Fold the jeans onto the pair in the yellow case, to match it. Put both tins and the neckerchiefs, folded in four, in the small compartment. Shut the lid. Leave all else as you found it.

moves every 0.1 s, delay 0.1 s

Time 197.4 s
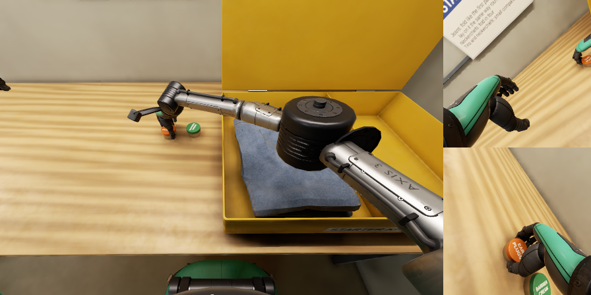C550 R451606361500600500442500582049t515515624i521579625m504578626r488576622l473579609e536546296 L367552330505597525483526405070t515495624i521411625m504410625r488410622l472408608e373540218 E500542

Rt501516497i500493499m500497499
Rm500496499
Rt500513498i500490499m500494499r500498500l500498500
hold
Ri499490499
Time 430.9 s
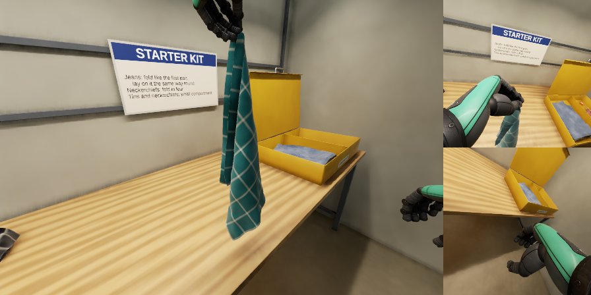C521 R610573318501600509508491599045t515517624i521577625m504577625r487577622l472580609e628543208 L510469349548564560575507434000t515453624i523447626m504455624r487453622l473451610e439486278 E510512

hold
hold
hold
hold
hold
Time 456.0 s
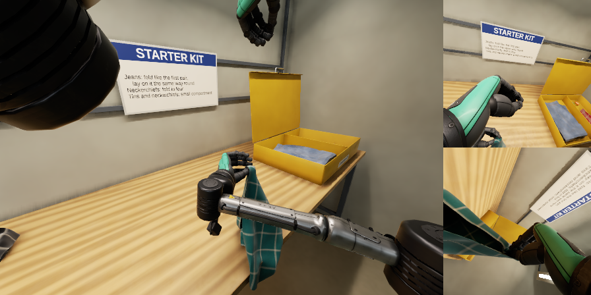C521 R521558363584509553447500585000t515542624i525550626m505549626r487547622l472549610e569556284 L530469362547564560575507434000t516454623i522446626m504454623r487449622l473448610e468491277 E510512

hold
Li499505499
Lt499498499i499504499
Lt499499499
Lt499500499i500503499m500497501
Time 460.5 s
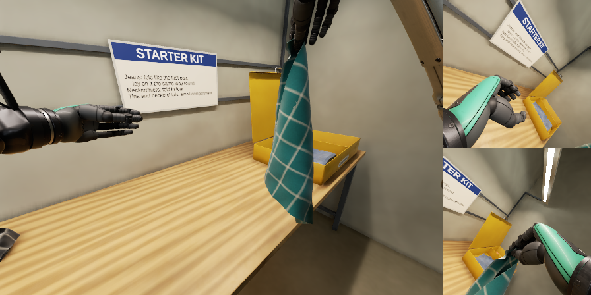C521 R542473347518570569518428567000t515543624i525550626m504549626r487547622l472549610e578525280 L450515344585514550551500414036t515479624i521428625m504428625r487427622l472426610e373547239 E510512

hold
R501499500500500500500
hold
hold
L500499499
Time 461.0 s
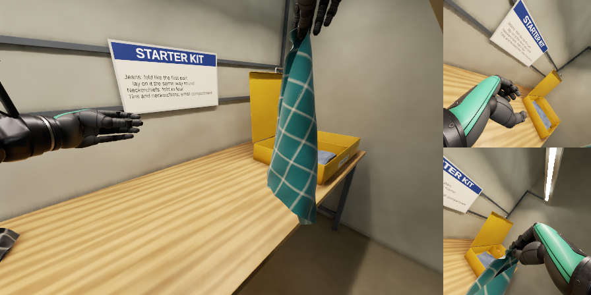C521 R542472346518571568518429568000t515543624i525550626m504549626r487547622l472549610e578523279 L450516343585514550550500414036t515479624i521428625m504428625r487427622l472426610e373548239 E510512

hold
R500500500 L501499499
hold
hold
hold
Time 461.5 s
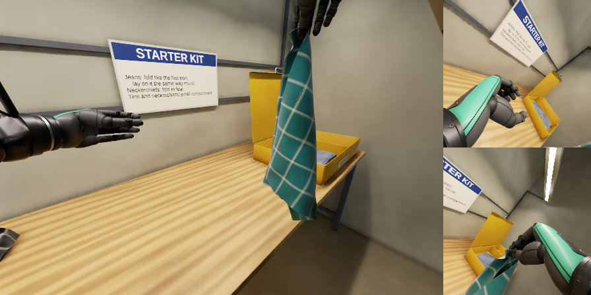C521 R542472346518570569518429568000t515543624i525550626m504549626r487547622l472549610e578523280 L450516343585514550551500414036t515479624i521428625m504428625r487427622l472426610e373548239 E510512

hold
hold
hold
hold
hold
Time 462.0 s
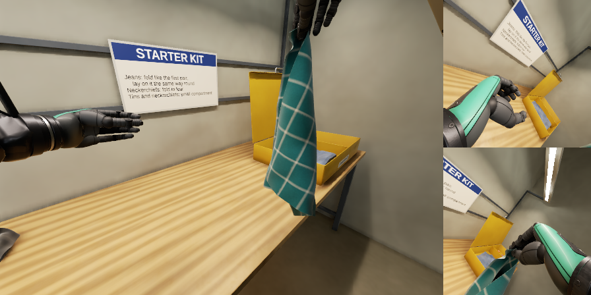C521 R542472346518570569518429568000t515543624i525550626m504549626r487547622l472549610e578523280 L450516343585514550550500414036t515479624i521428625m504428625r487427622l472426610e373548239 E510512

hold
hold
hold
hold
hold
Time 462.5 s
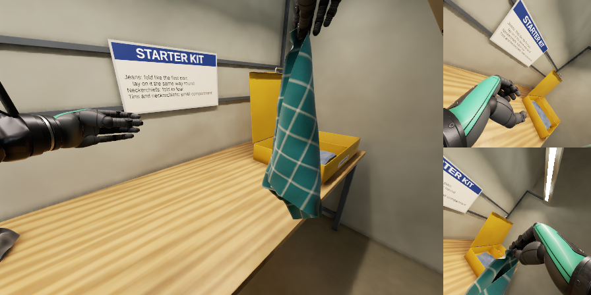C521 R542472346518570569518429568000t515543624i525550626m504549626r487547622l472549610e578523280 L450516343585514550550500414036t515479624i521428625m504428625r487427622l472426610e373548239 E510512

hold
hold
hold
hold
hold
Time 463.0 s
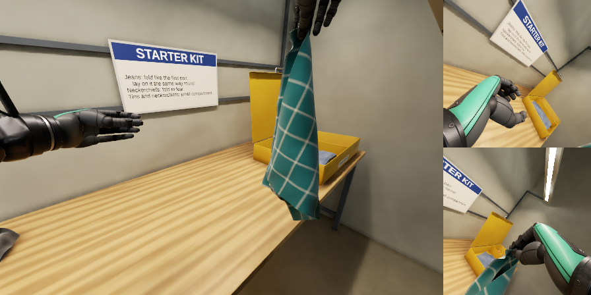C521 R542472346518570569518429568000t515543624i525550626m504549626r487547622l472549610e578523280 L450516343585514550550500414036t515479624i521428625m504428625r487427622l472426610e373548239 E510512

hold
hold
hold
hold
hold
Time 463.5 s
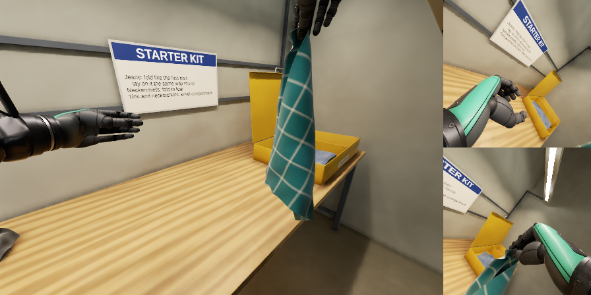C521 R542472346518570569518429568000t515543624i525550626m504549626r487547622l472549610e578523280 L450516343585514550550500414036t515479624i521428625m504428625r487427622l472426610e373548239 E510512

hold
hold
hold
hold
hold
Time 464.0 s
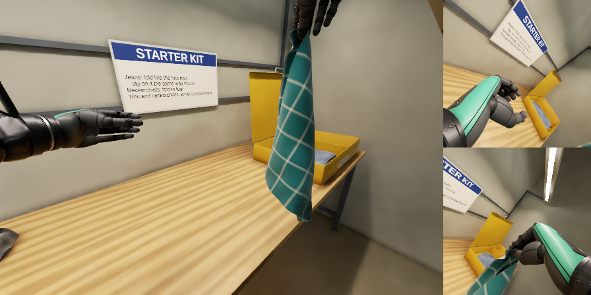C521 R542472346518570569518429568000t515543624i525550626m504549626r487547622l472549610e578523280 L450516343585514550550500414036t515479624i521428625m504428625r487427622l472426610e373548239 E510512

hold
hold
hold
hold
hold
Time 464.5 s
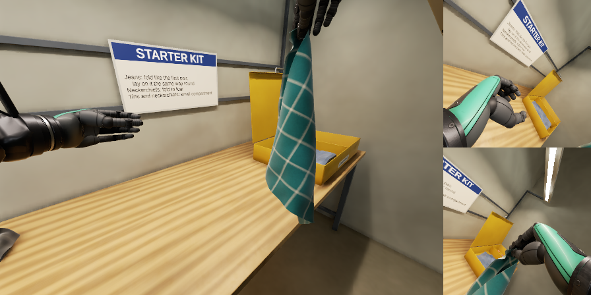C521 R542472346518570569518429568000t515543624i525550626m504549626r487547622l472549610e578523280 L450516343585514550550500414036t515479624i521428625m504428625r487427622l472426610e373548239 E510512

hold
hold
hold
hold
hold
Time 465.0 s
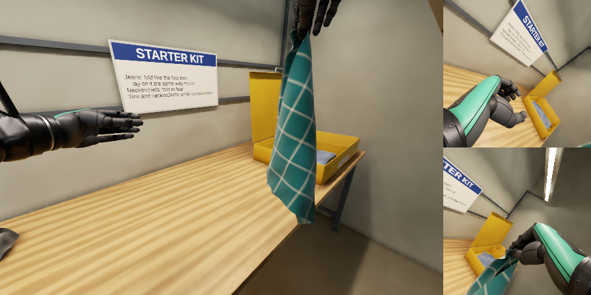C521 R542472346518570569518429568000t515543624i525550626m504549626r487547622l472549610e578523280 L450516343585514550550500414036t515479624i521428625m504428625r487427622l472426610e373548239 E510512

hold
hold
hold
hold
hold
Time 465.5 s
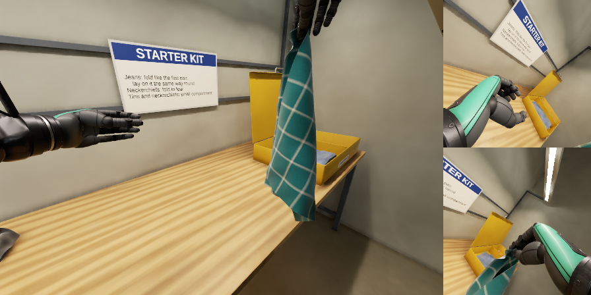C521 R542472346518570569518429568000t515543624i525550626m504549626r487547622l472549610e578523280 L450516343585514550550500414036t515479624i521428625m504428625r487427622l472426610e373548239 E510512

hold
hold
hold
hold
hold
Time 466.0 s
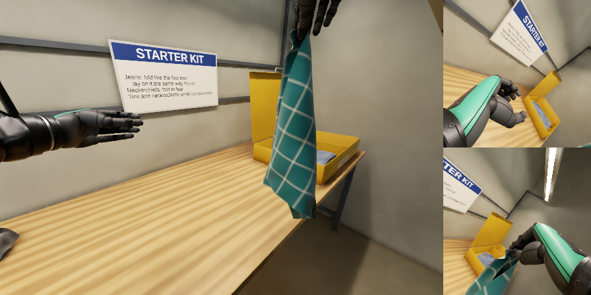C521 R542472346518570569518429568000t515543624i525550626m504549626r487547622l472549610e578523280 L450516343585514550550500414036t515479624i521428625m504428625r487427622l472426610e373548239 E510512

hold
hold
hold
hold
hold
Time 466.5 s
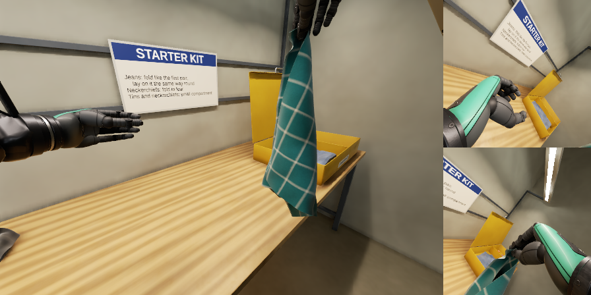C521 R542472346518570569518429568000t515543624i525550626m504549626r487547622l472549610e578523280 L450516343585514550550500414036t515479624i521428625m504428625r487427622l472426610e373548239 E510512

hold
hold
hold
hold
hold
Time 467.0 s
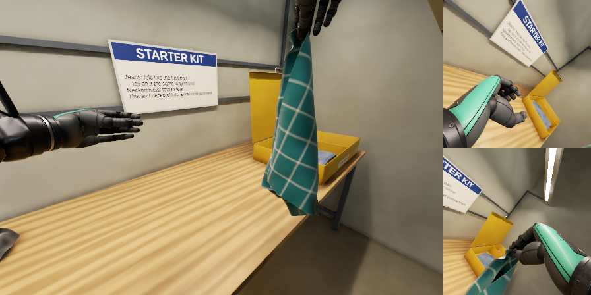C521 R542472346518570569518429568000t515543624i525550626m504549626r487547622l472549610e578523280 L450516343585514550550500414036t515479624i521428625m504428625r487427622l472426610e373548239 E510512

hold
hold
hold
hold
hold
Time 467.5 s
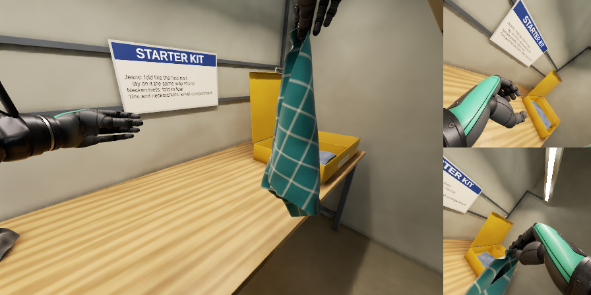C521 R542472346518570569518429568000t515543624i525550626m504549626r487547622l472549610e578523280 L450516343585514550550500414036t515479624i521428625m504428625r487427622l472426610e373548239 E510512

hold
hold
hold
R500499499500494500500
R501499499500487500500
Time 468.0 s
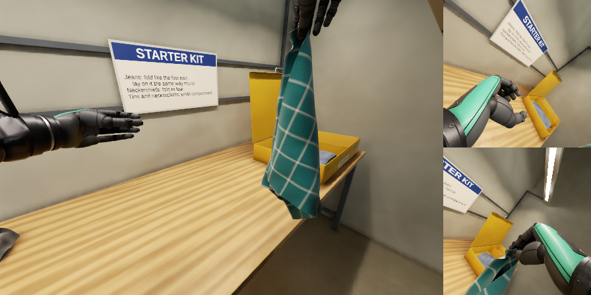C521 R542472346516570569516429569000t515543624i525550626m504549626r487547622l472549610e579524280 L450516343586514550550500414036t515479624i521428625m504428625r487427622l472426610e373548239 E510512

R502500499500485501500
R502500499500485501500
R501500500500484500500
R501500500500484500500
R501499500500485501500
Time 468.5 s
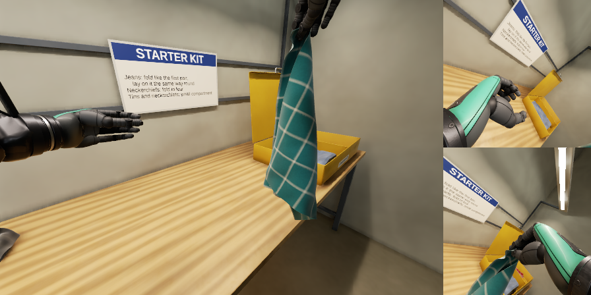C521 R542472346496571571495429570000t515543624i525549625m504549626r487547622l472549610e584530279 L450516343585514550550500414036t515479624i521428625m504428625r487427622l472426610e373548239 E510512

R501499500500485501500
R501500500500485500500
R501500500500485500500
R501499500500485501500
R501500500500484501500
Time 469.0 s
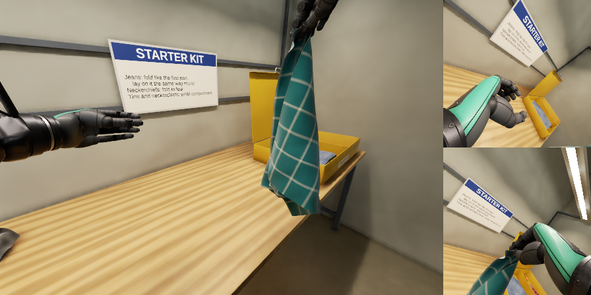C521 R541472346476571567476429567000t515543624i525549625m504549626r487547622l472549610e585534279 L450516343585514550550500414036t515479624i521428625m504428625r487427622l472426610e373548239 E510512

R501500500500484500500
R501500500500485500500
R500500500500485500500
R500500501500485501500
R500499501500485501500
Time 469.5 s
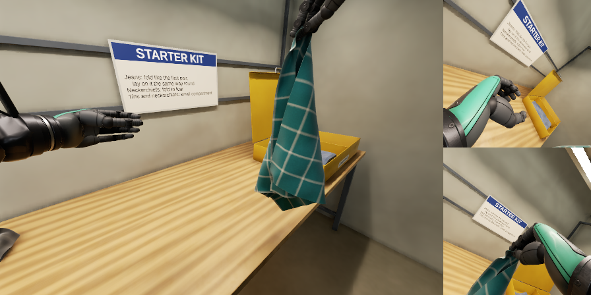C521 R541472346458571557458429557000t514543624i525549625m504549626r487547622l472549610e584535280 L450516343585514550550500414036t515479624i521428625m504428625r487427622l472426610e373548239 E510512

R500500501500485500500
R500500500500484500500
R500500500500484501500
R500499501500485501500
R500500501500485500500
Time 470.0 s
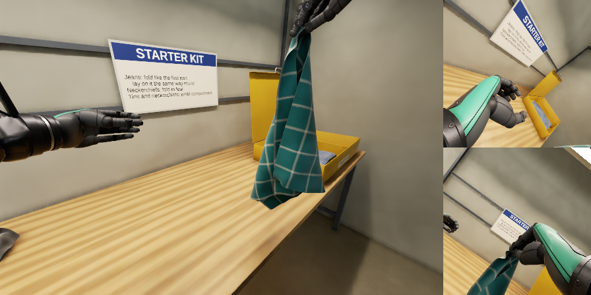C521 R540472346443571543444429543000t514543624i525548625m504549627r487547622l472549610e581531280 L450516343585514550551500414036t515479624i521428625m504428625r487427622l472426610e373548239 E510512

R500500501500485500500
R500500501500485500500
R500499501500485500500
R500499501500486500500
R499500500500492500500
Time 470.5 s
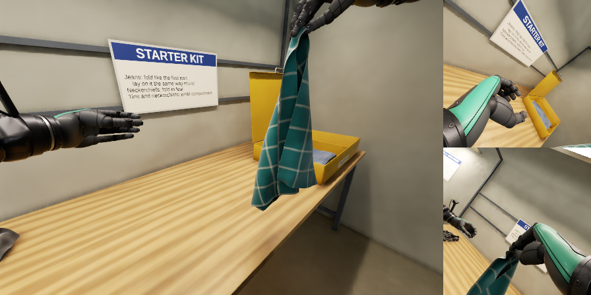C521 R540472346434571525434429526000t514544624i524548625m504550627r487547622l472549610e576519279 L450516343585514550551500414036t515479624i521428625m504428625r487427622l472426610e373548239 E510512

R499500499
R501500499500500500500
hold
hold
hold
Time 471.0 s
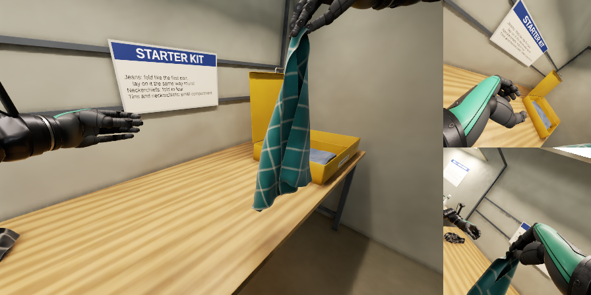C521 R540472346433571524434429524000t514544624i524548625m504550627r487547622l472549610e576518279 L450516343585514550550500414036t515479624i521428625m504428625r487427622l472426610e373548239 E510512

hold
hold
hold
hold
hold
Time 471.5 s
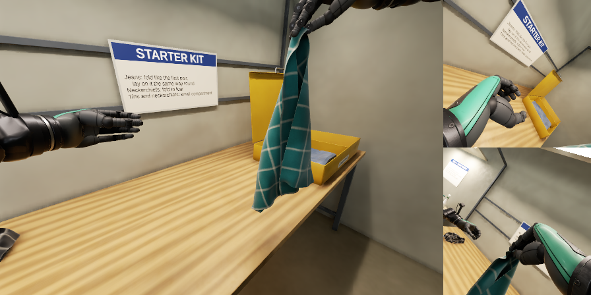C521 R540472346433571524434429524000t514544624i524548625m504550627r487547622l472549610e576518279 L450516343585514550550500414036t515479624i521428625m504428625r487427622l472426610e373548239 E510512

hold
hold
hold
hold
hold
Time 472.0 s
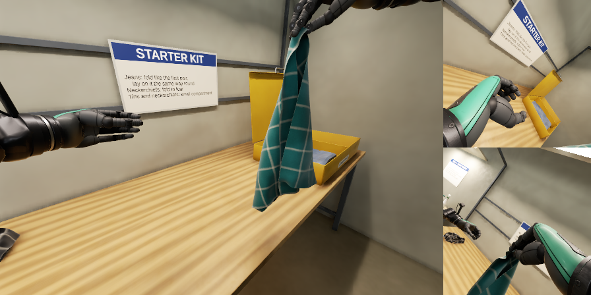C521 R540472346433571524434429524000t514544624i524548625m504550627r487547622l472549610e576518279 L450516343585514550550500414036t515479624i521428625m504428625r487427622l472426610e373548239 E510512

hold
hold
hold
hold
hold
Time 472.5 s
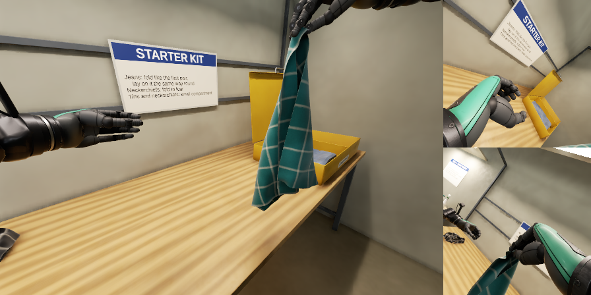C521 R540472346433571524434429524000t514544624i524548625m504550627r487547622l472549610e576518279 L450516343585514550550500414036t515479624i521428625m504428625r487427622l472426610e373548239 E510512

hold
hold
hold
hold
hold
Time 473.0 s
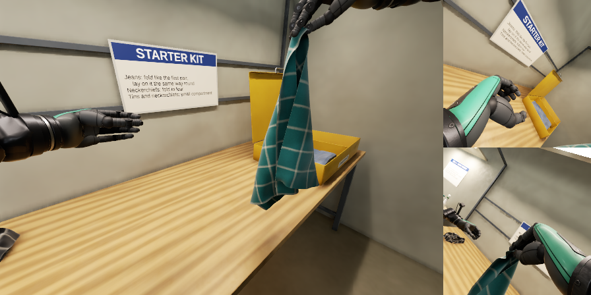C521 R540472346433571524434429524000t514544624i524548625m504550627r487547622l472549610e576518279 L450516343585514550550500414036t515479624i521428625m504428625r487427622l472426610e373548239 E510512

hold
hold
hold
hold
hold
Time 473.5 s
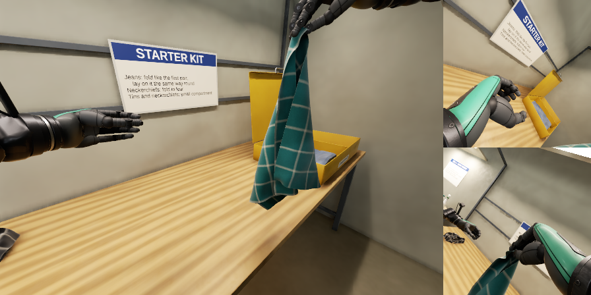C521 R540472346433571524434429524000t514544624i524548625m504550627r487547622l472549610e576518279 L450516343585514550550500414036t515479624i521428625m504428625r487427622l472426610e373548239 E510512

hold
hold
hold
hold
hold
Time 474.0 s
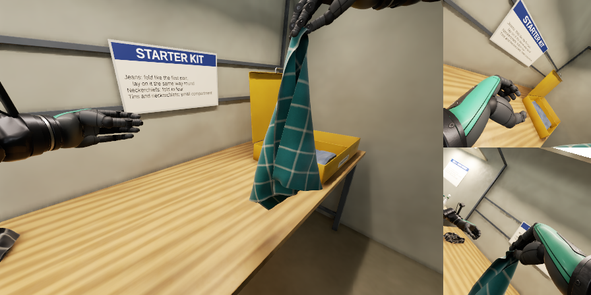C521 R540472346433571524434429524000t514544624i524548625m504550627r487547622l472549610e576518279 L450516343585514550550500414036t515479624i521428625m504428625r487427622l472426610e373548239 E510512

hold
hold
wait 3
L510508498500503500500
L520517497500506501500t500499500r500501500
L524521497500508501500i500501500
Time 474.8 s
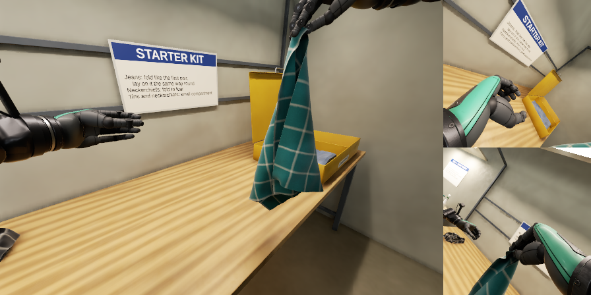C521 R540472346433571524434429524000t514544624i524548625m504550627r487547622l472549610e576518279 L453518343587514547548500412036t515479624i521428625m504428625r487427622l472426610e373547240 E510512

L524520497500508500500i500499500l500501500
L524520496500507500500t500495500i500502500m500501500
L524520496500507501500t500500501i500499500m501500500r500501500
L523520496500507501500t500496500i500503500m500501500
L523520497500507501500t500501500i500500501m501500500
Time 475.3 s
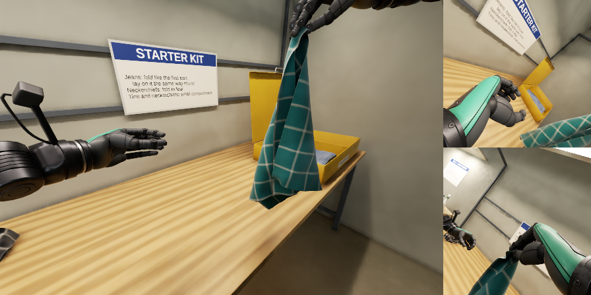C521 R540472346433571524434429524000t514544624i524548625m504550627r487547622l472549610e576518279 L466529341592515535535501406033t515476625i521428625m504429625r487428622l472426610e373546243 E510512

L524520497499507501500i500501500m500501500
L524520496499507500500i500501500r500501500l500501500
L524520496500508500500
L524520496500508501500m500501500
L524520497500507501500
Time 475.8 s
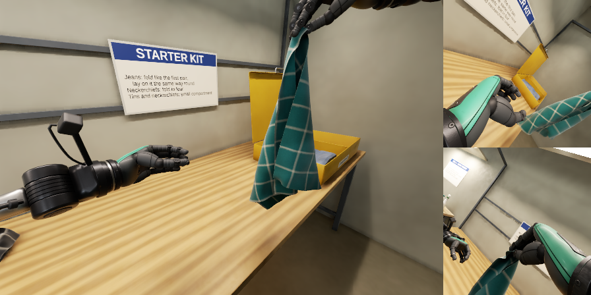C521 R540472346433571524434429524000t514544624i524548625m504550627r487547622l472549610e576518279 L479540338596516522522500402032t515476624i521430626m504430625r487430622l472427610e375543250 E510512

L524520497500507501500t500499500i500501500m500499500l500501500
L524520497500507501500m500501500
L522518497499507500500
L514511497m500501500
L504504499500501500500
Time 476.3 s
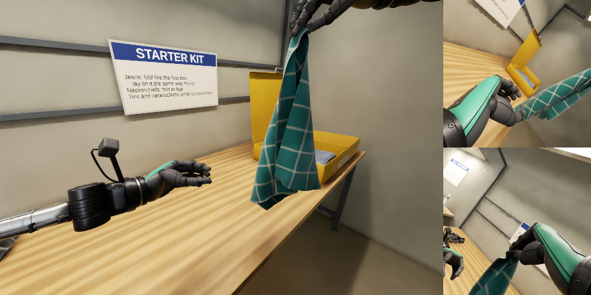C521 R540472346433571524434429524000t514544624i524548625m504550627r487547622l472549610e576518279 L492551336598517509509500400030t515476625i521431626m504431625r487430622l472428610e378541259 E510512

R499499499 L500500499
hold
hold
hold
hold
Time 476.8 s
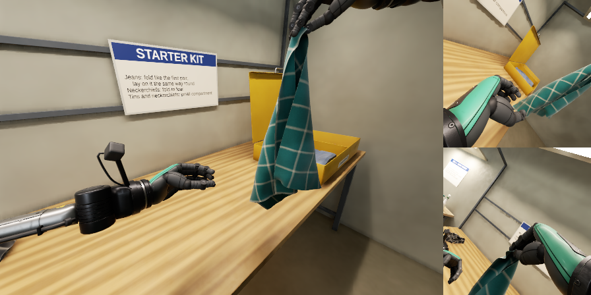C521 R540472346433571524434429524000t514544624i524548625m504550627r487547622l472549610e576518279 L492551336598517509509500400030t515476625i521431626m504431625r487430622l472428610e378541259 E510512

hold
hold
hold
hold
L500500500
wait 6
L512507499500496500500
L523513497500491499500r500501500
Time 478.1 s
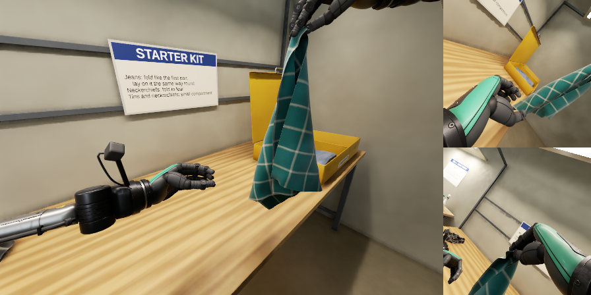C521 R540472346433571524434429524000t514544624i524548625m504550627r487547622l472549610e576518279 L494552336598517511511500401030t515476625i521431626m504431625r487430622l472428610e379542261 E510512

L528514496501489498500e516513530
L528513496501489498500e518521531
L527513496501489498500e522525532
L525511497501489498500t500499500i500501500l500501500e525526531
L523510498500489498500m500501500e528526529
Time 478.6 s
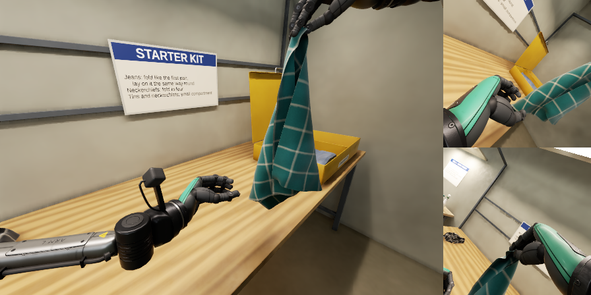C521 R540472346433571524434429524000t514544624i524548625m504550627r487547622l472549610e576518279 L508559335594514531531501405030t515476625i521431626m504431625r487431622l472428610e389552278 E510512

L522509498500489498500e530525527
L521508499501489498500e532526523
L520507500501490498500r500501500e533528519
L519505500501493499500e530526513
R500500500 L517504501500495500500e526525508
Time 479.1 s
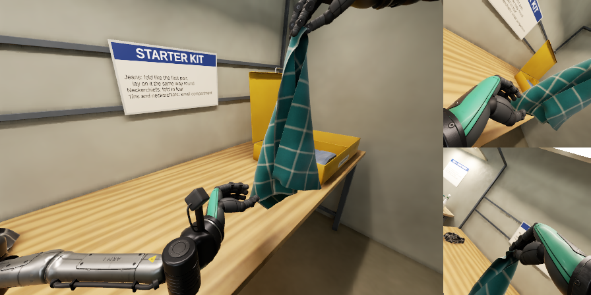C521 R540472346433571524434429524000t514544624i524548625m504550627r487547622l472549610e576518279 L518563335588510547547500412028t515475625i521432626m504432625r487431622l472429610e405566289 E510512

L516502502500496500500e523523505
L515503502501497499500t500499500l500501500e522522503
L514503502501497499500e521519502
L514503502500497499500e521516502
L513501502500496500500e520513502
